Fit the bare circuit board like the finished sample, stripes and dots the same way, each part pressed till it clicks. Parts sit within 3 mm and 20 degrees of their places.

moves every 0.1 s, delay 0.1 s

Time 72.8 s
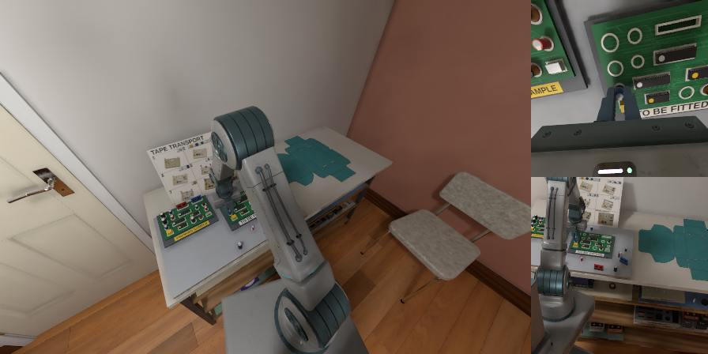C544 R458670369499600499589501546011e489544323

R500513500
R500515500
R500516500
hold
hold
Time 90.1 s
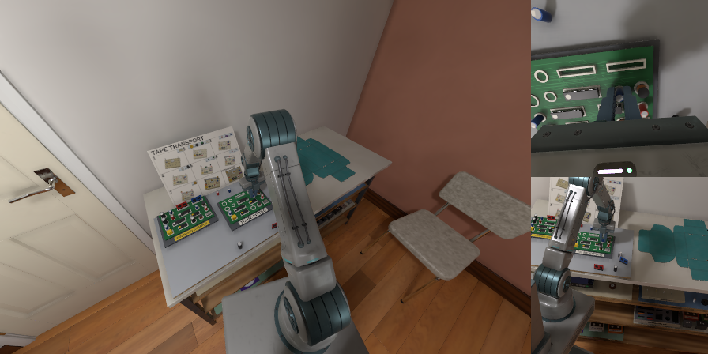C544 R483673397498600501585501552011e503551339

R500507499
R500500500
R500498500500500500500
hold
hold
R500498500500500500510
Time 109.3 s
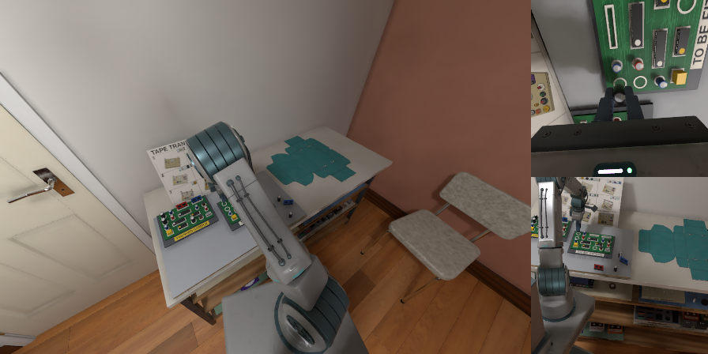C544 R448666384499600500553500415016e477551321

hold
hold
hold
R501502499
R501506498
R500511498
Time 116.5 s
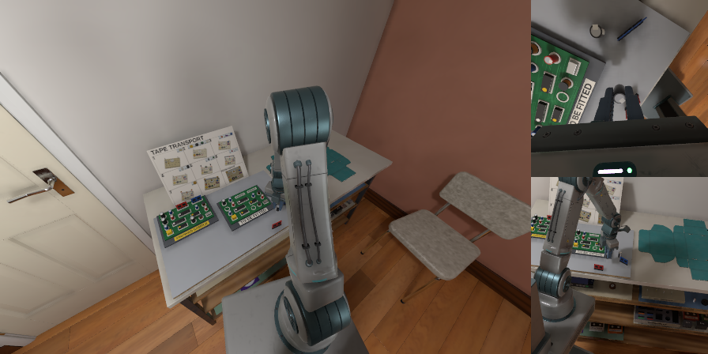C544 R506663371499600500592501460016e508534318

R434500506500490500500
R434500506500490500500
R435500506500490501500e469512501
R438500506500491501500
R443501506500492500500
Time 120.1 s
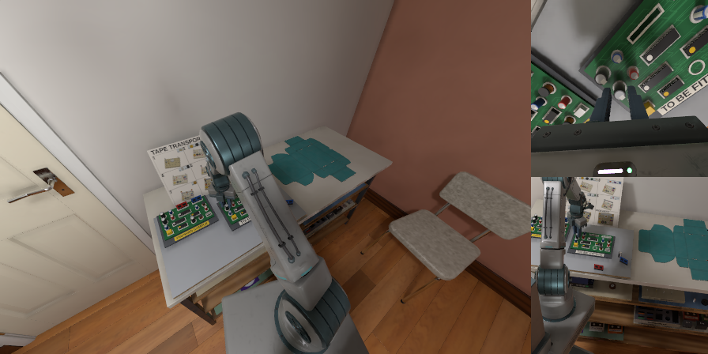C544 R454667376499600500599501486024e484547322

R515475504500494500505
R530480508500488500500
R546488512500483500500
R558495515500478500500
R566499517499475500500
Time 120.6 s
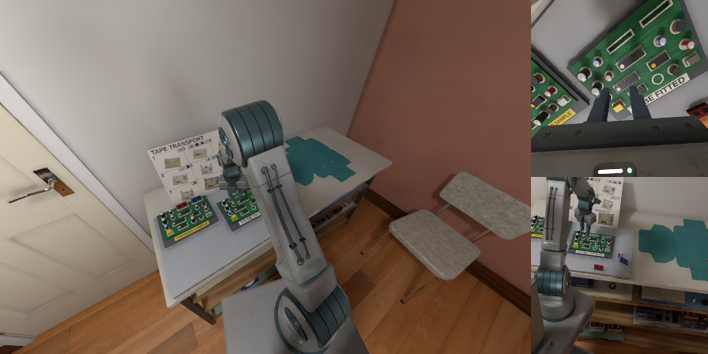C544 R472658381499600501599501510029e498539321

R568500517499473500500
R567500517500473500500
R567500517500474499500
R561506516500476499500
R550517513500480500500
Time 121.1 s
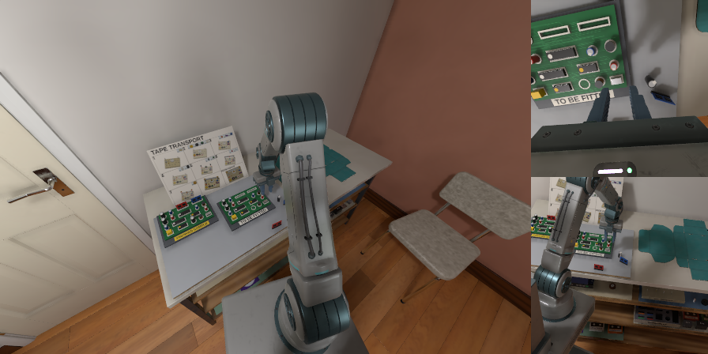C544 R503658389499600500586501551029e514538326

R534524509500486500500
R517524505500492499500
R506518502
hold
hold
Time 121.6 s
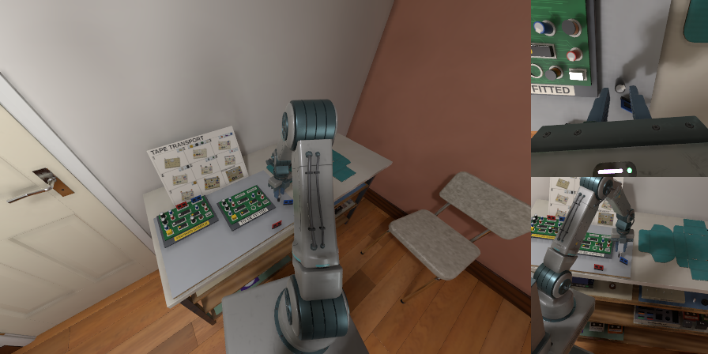C544 R516668393499600499575501566029e522543334

hold
R500500500
R500504500
R500511501
R500515501500500501500
R500514501
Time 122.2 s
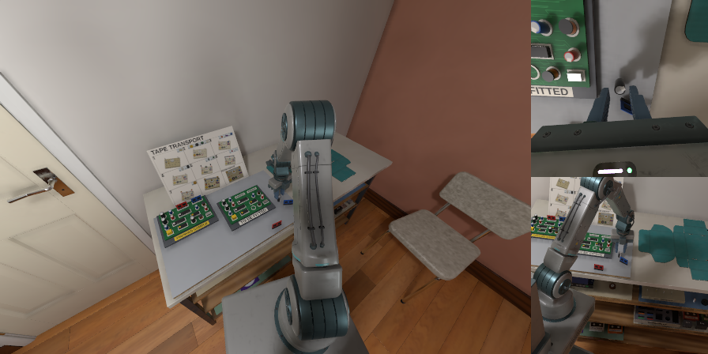C544 R516670393500600500576501565029e522545336

R500510500
R500506500
R500503500501500500471
hold
hold
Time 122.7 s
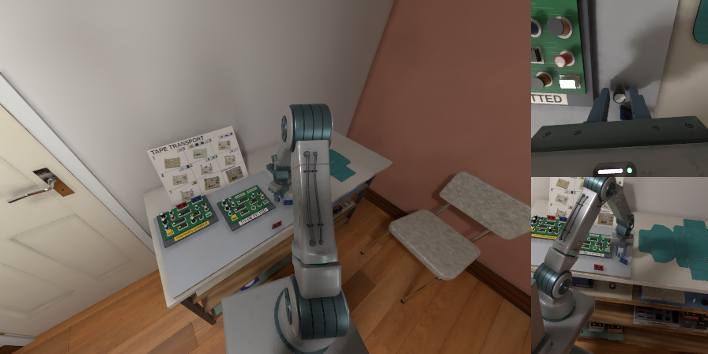C544 R516675393499600500576501565029e522547338

hold
hold
hold
hold
hold
R500495500
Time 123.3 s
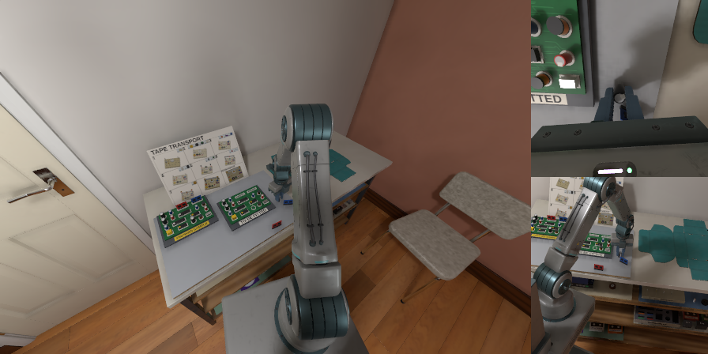C544 R516675393499600500576501565016e522547338

R500486500
R498475499500504500500
R495467497500510500500
R490471495499519500500
R484482492499530500500
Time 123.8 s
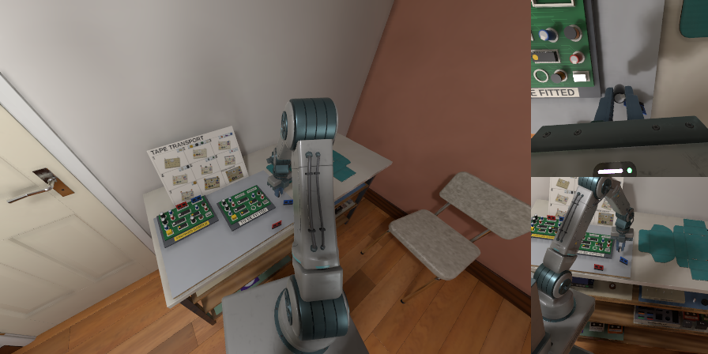C544 R514663392499600500584501554016e520541331

R478493490499540500500
R475498488500547500500
R473500487500551500500
R472500487500552500500
R472500487499553500500
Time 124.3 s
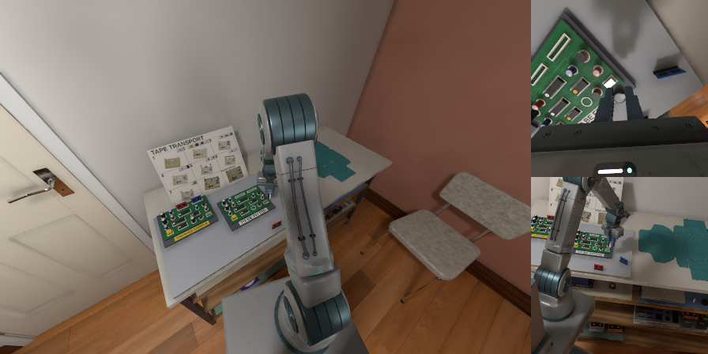C544 R501661386499600500596501473016e507539325

R473499487499553500500
R473500487500551500500
R474500488500549500500
R478505490500542500500
R484512493500532500500
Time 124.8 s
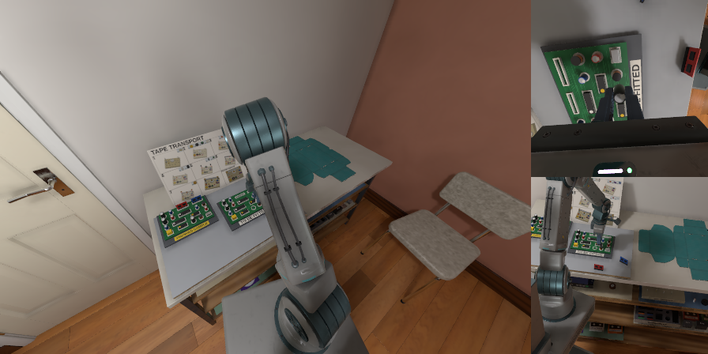C544 R488661380499600500545500411016e495539319

R490517495500521500500
R495517498500510500500
R499512499500504500500
R500506500
hold
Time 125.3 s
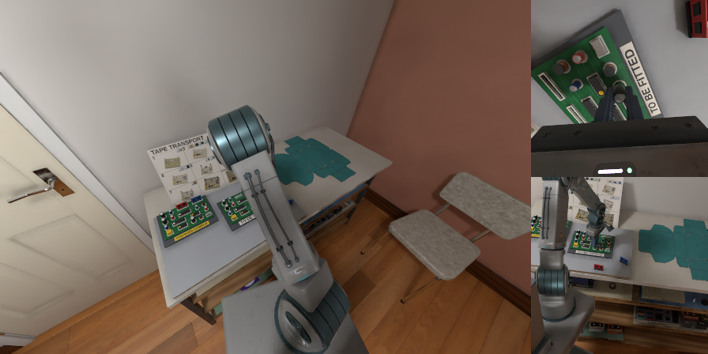C544 R484668378499600500519500402016e488543320

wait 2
R500501500
R500503500500500501500
R500508501
R501512500
R500513500
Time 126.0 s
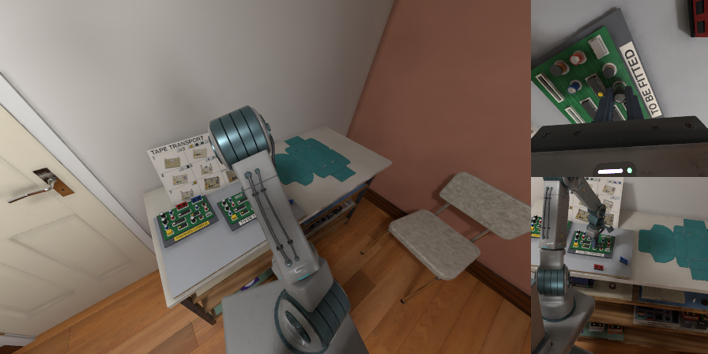C544 R484670378499600500519500402016e488544322

R500516500
R500517500
hold
hold
hold
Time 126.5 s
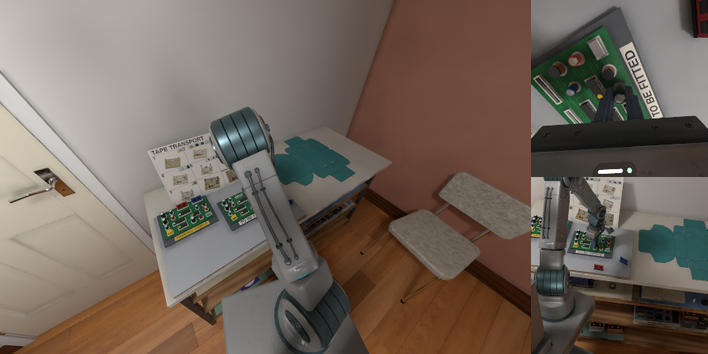C544 R484671379498600500519500402016e488545323

R500507500
R500500500
R500498500
hold
hold
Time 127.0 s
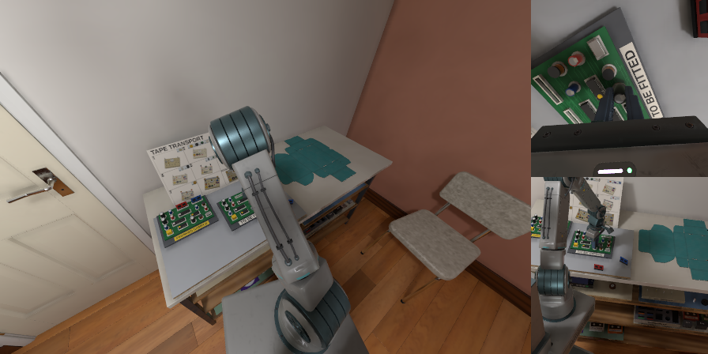C544 R484671378499600500520500402016e488544322

R500498500500500500510
R500498500500500500508
hold
R500500500
R501498500
R501495500
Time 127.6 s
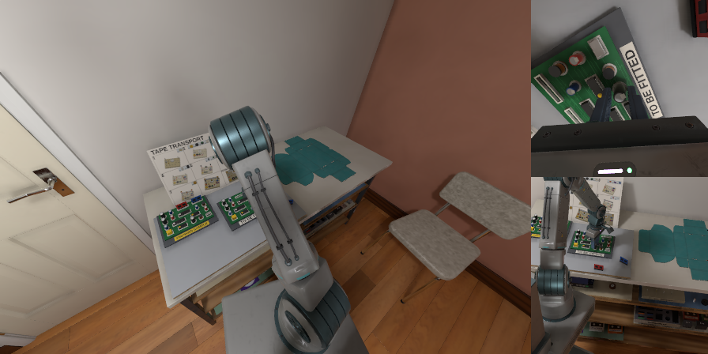C544 R484670378499600500519500402024e488544322

R505491501
R514489503500501500500
R528490505500502500493
R542493508500503500500
R551497511500503500500
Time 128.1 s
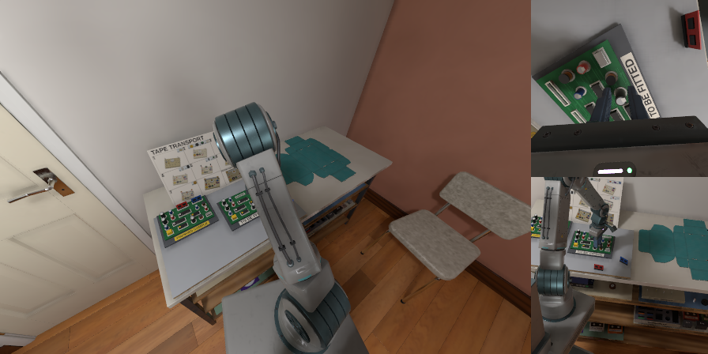C544 R491666379499600500518500402019e492541321

R555500512500504500500
R554501512500504500500e519504515
R553501511500503499500e518505515
R544502509500503499500
R532504506
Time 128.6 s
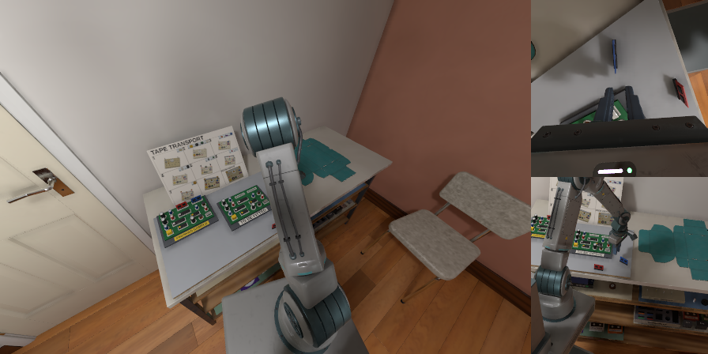C544 R521665386499600500511500401017e505542329

R518504503500501500500
hold
hold
hold
R500507501
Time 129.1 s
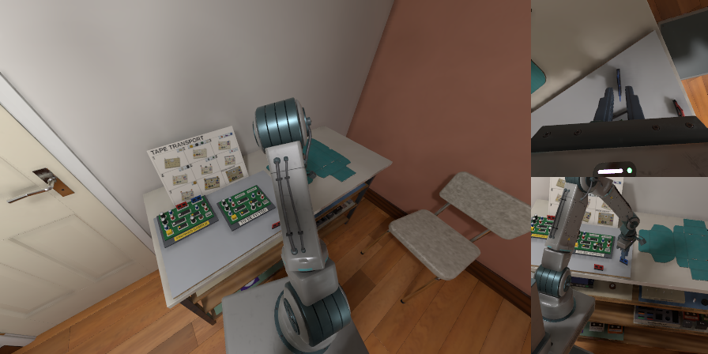C544 R527667387499600500510500400017e508543331

R500514501500501500500
R500515501
R500511500
R501507499
R500505500500500500483
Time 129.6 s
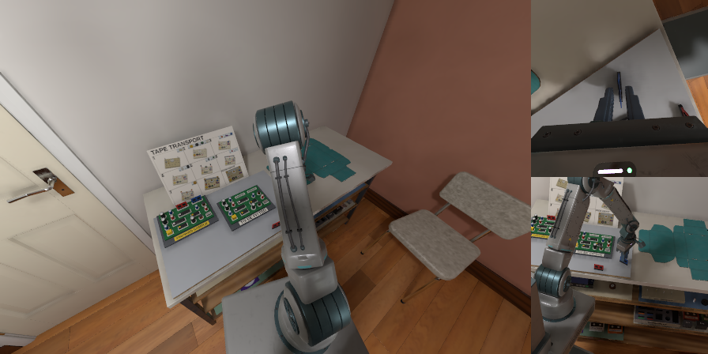C544 R527672387499600500509500400017e508546335

hold
hold
hold
R500499500
R500492500
R499483500
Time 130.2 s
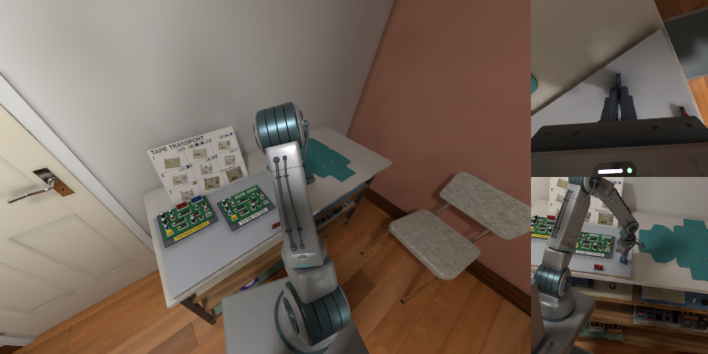C544 R527673387499600500509500400004e508546334

R492474503500498500500
R481471508500494500500
R466479514500490499500
R454490519500486499500
R447497522499484500500
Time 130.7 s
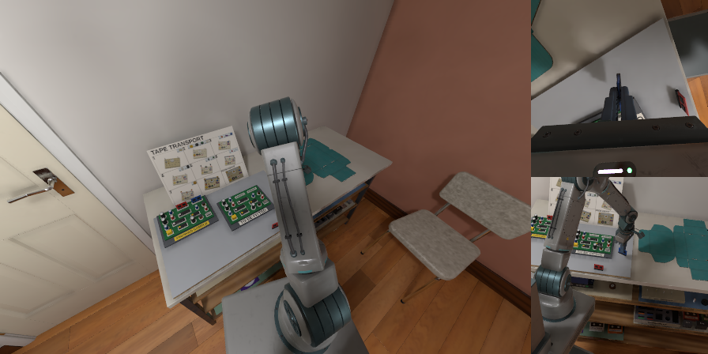C544 R519662391499600500517500401004e504542329

R445499523500483500500
R445500523500483501500
R447501522500484501500
R455506519500486500500
R465510515501489500500
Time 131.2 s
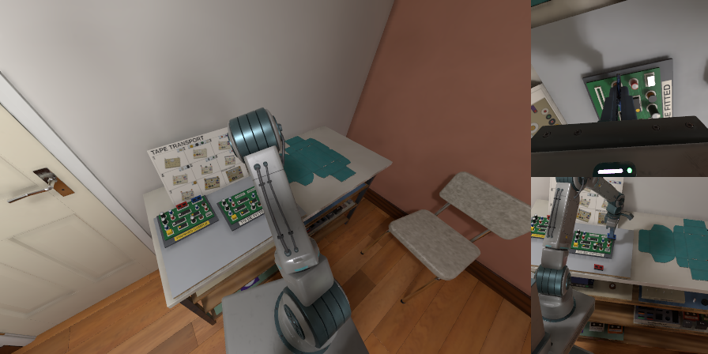C544 R491661402499600499545499411004e494549332

R479511509501494501500
R491509504
R498506501500499500500
hold
hold
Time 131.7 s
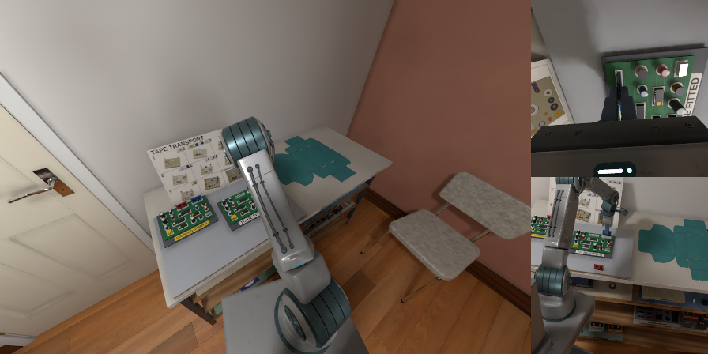C544 R481666406499600500555500416004e489555335

hold
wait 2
R501501500500501500500
R501503500
R501505500500501501500
R500507500
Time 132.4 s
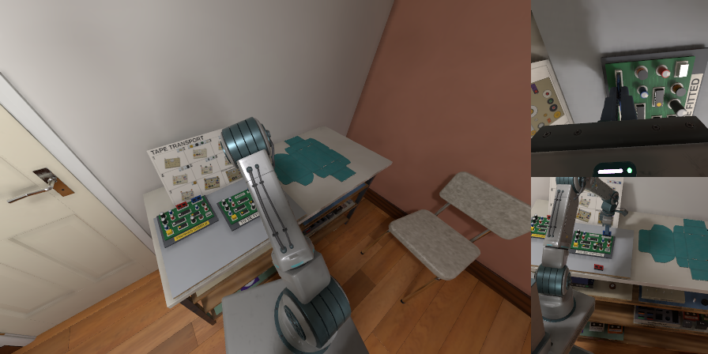C544 R481667406499600499554500416004e489556336

R500509500
R500512500
R500515500
R501519500
R500521500
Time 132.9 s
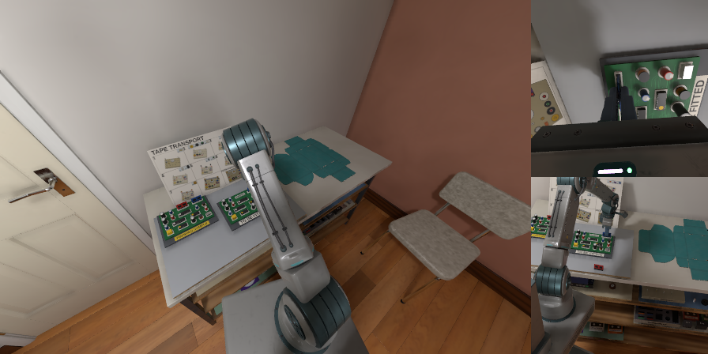C544 R480669407498600500554501416004e489557338

hold
hold
R500510500
R500501500
R500498500500500500500
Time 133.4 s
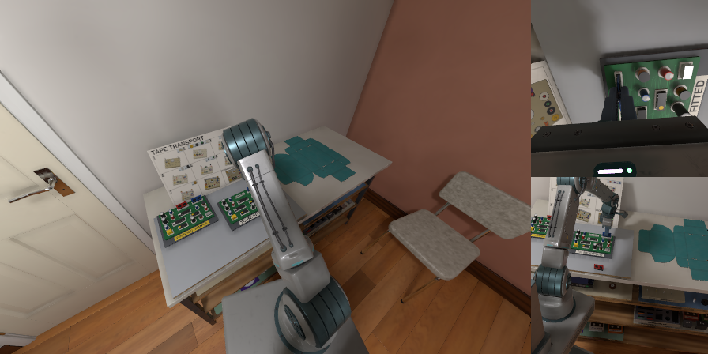C544 R481669406498600500554501416004e489557337

hold
hold
R500498500500500500510
R500498500500500500509
R500497500
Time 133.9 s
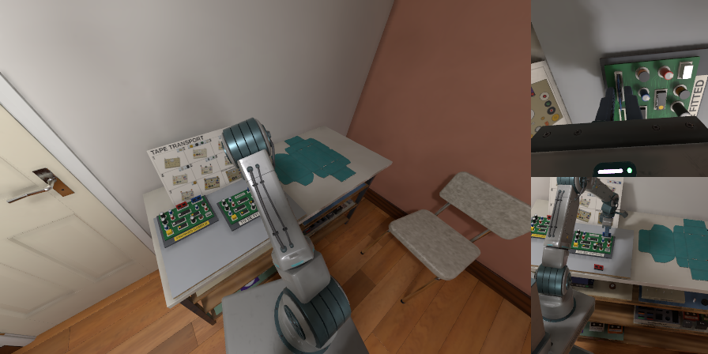C544 R481668406498600500554501416014e489556336

R500492500
R501484498
R506475490
R513472480500501500504
R522479464500502500500
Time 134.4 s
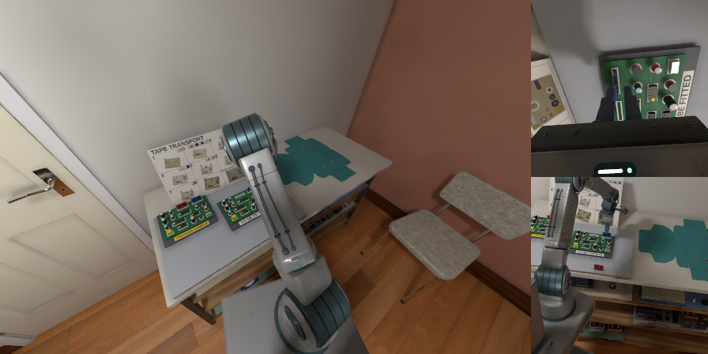C544 R483660403498600500554501416014e491552333

R530490451500502500500
R534497443500502500500
R535499440499503500500
R535500440499503499500
R535502442
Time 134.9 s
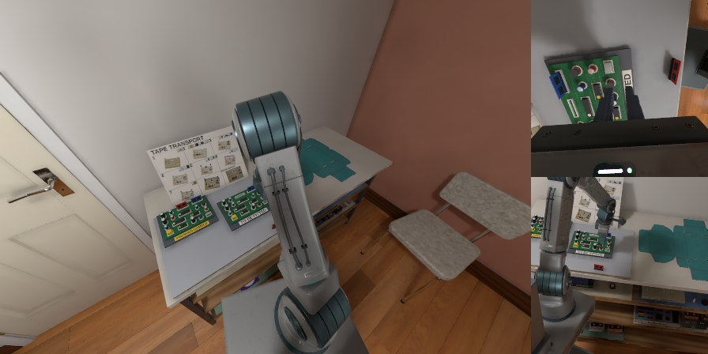C544 R501656373499600500549501413017e503533313

R531511449499502499500
R525521459499502500500
R515525475
R507522489
R502514497
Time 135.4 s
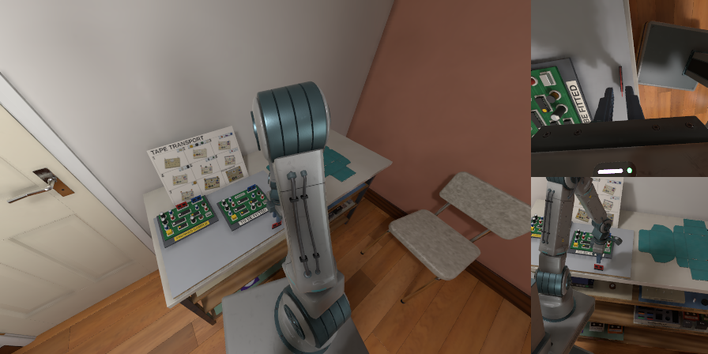C544 R511664356499600500548501412017e508530309

hold
hold
hold
hold
hold
R500507500
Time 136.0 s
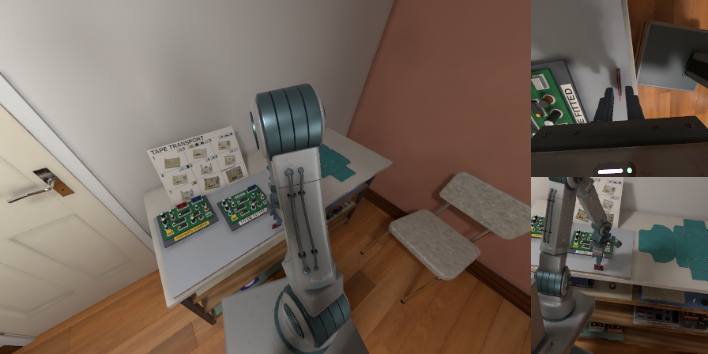C544 R512667355499600500548500412017e508531312

R500514501500501499500
R501515501
R500511501
R501507500
R500505500501500500483
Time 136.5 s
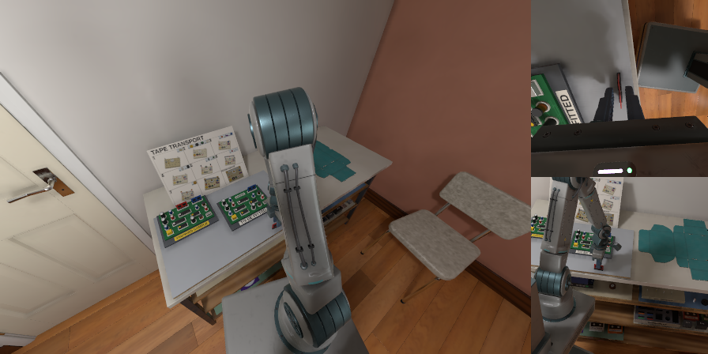C544 R512672356500600500547500412017e507534317

hold
hold
hold
R500499500
R500491500
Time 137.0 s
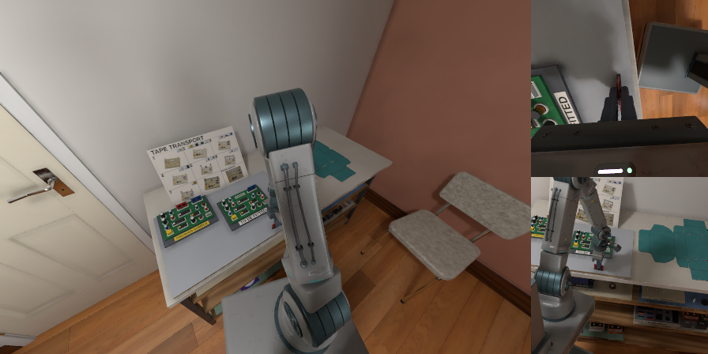C544 R512673356500600500547500412004e507535318

R499480500
R493469505
R486465512
R476474523499499500500
R466487532499498500500
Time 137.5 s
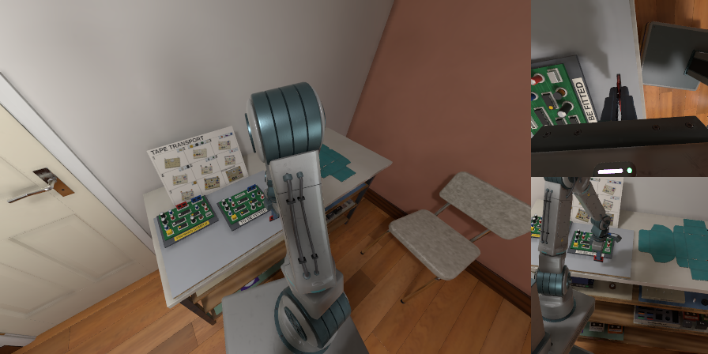C544 R508660359500600501547501412004e506530308

R458497538500497500500
R455499541501497501500
R454500542501497501500
R455500542500497500500
R455501541500497500500
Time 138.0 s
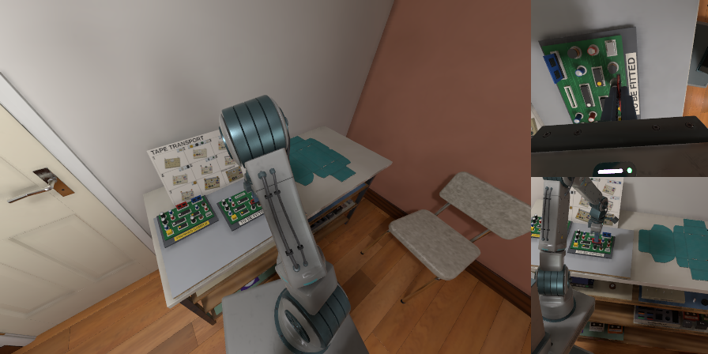C544 R485658379500600500551500414004e495537315

R457502538
R465508532501498501500
R474515524
R486517513
R495515505
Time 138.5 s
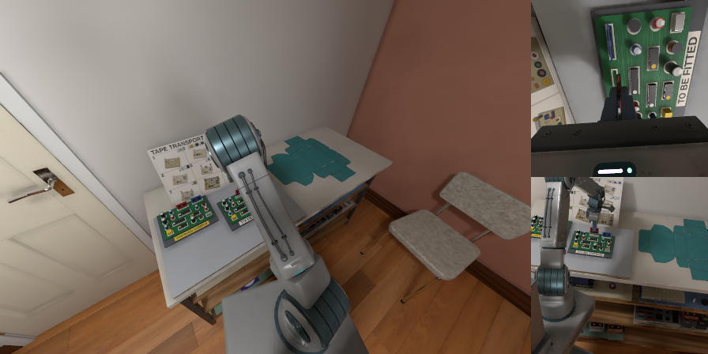C544 R467663396499600500554500416004e484550326

R499508501500499500500
R500503500
R500500500500500500500
R501500500
hold
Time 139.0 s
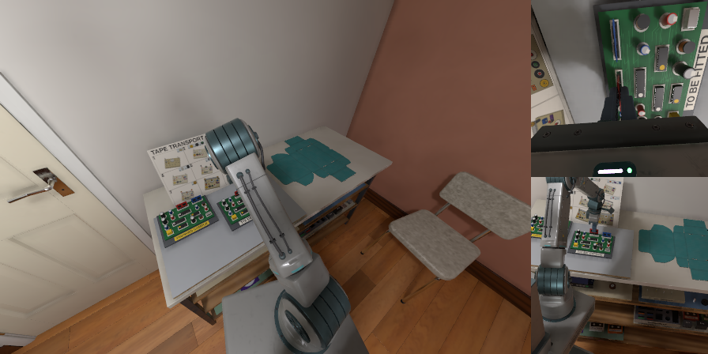C544 R466666396499600500555500416004e483553329

R501502500
R502504500500501500500
R502505500
R501506500
R500509500
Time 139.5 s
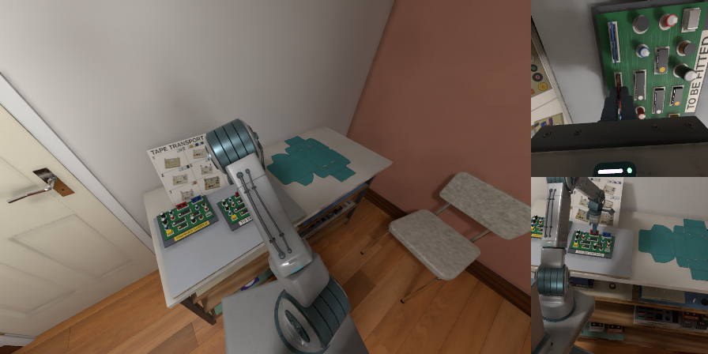C544 R467667396499600500554500416004e483553329

R500514500
R500520500
R501519500
R501520500
hold
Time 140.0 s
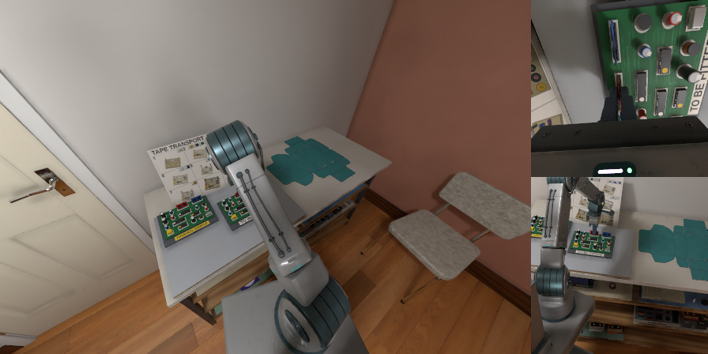C544 R466669398498600501554501416004e482555332

hold
R500510500
R500501500
R500498500500500500500
hold
hold
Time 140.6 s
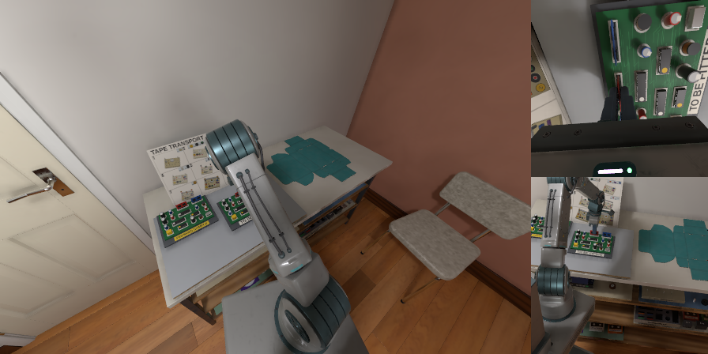C544 R467669396499600500554500416004e483554330

R500498500500500500510
R500498500500500500509
hold
hold
R500498500
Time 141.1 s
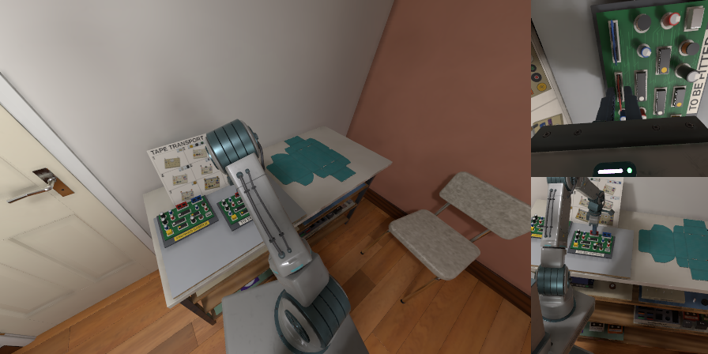C544 R466668396499600500554501416013e482554330

R500488500
R500475500500500500532
R500455499
R501440498500499500540
R502436491500498500535e512473472
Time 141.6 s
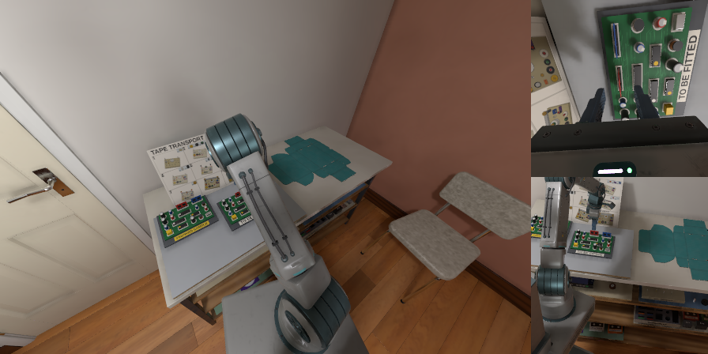C544 R466654396499600500554501416053e485549326

R503444483500495500540
R503465473500492500532
R505484467500490499500
R505495464499489499500
R504499464499489500500
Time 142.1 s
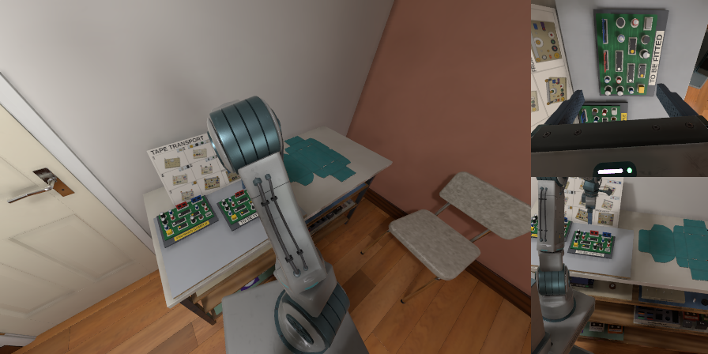C544 R468634384499600501564501424110e492536311

R503500471500491500500
R502500480500494500500
R501500490
hold
hold
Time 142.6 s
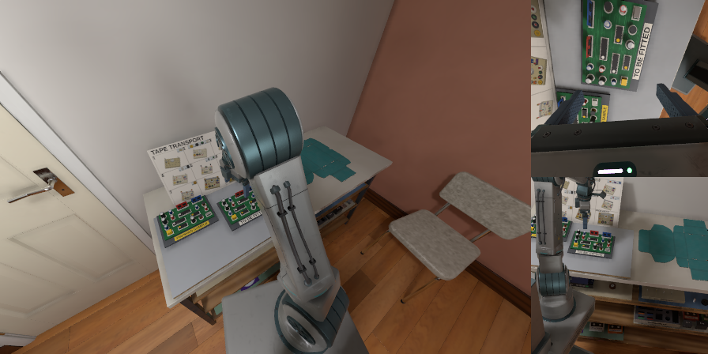C544 R470634373499600500573501432110e498530302

hold
hold
R502500503500500500478
R505500507500500500460
R509500513500501500460
R512501519500502500463
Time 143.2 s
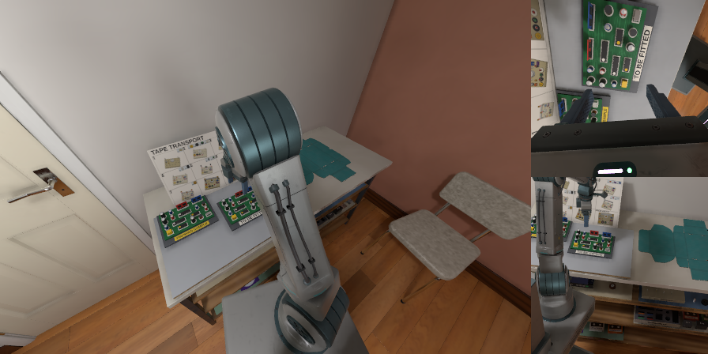C544 R471634375499600500573501431070e498530303

R514504523
R515510524500502500478
R515526525500502500500
R516543525500502500500
R515557524
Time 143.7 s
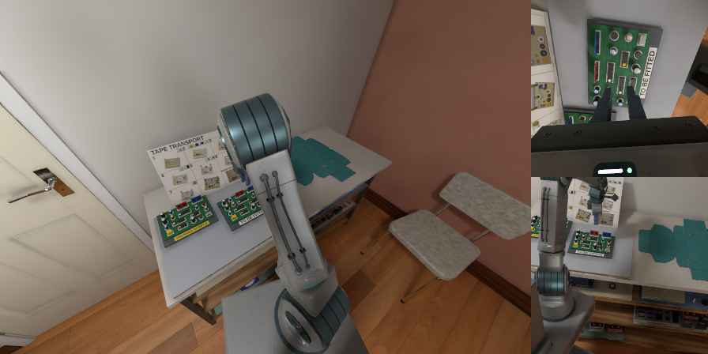C544 R479645389499600500570500428021e494538316

R513559521500501500500
R510547515500501500500
R506531510501501500500
R503514504501501500500
R500505501
